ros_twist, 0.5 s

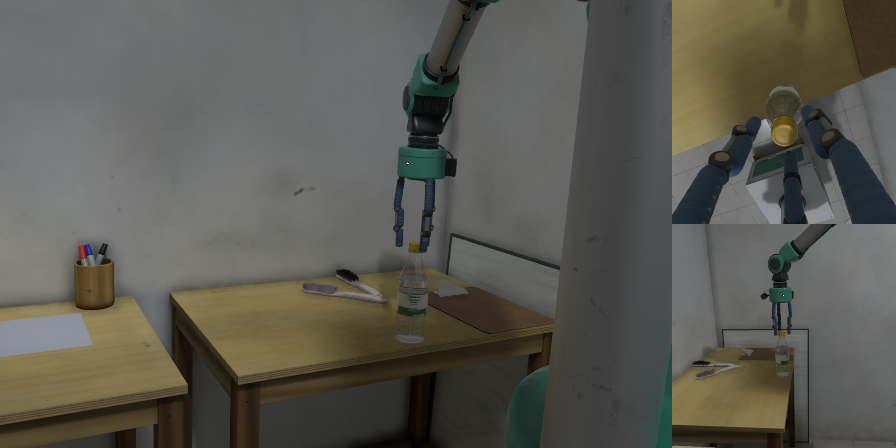R 841 -294 218, 0 0 -100, 33 -94 0, 56. Camera -220 463 485, 87 -46 -18, -46 -89 5

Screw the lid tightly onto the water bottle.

twist: {linear: {x: -0.024, y: 0.009, z: 0.130}, angular: {x: 0.00, y: 0.00, z: 0.00}}
gripper: {position: 0.128}
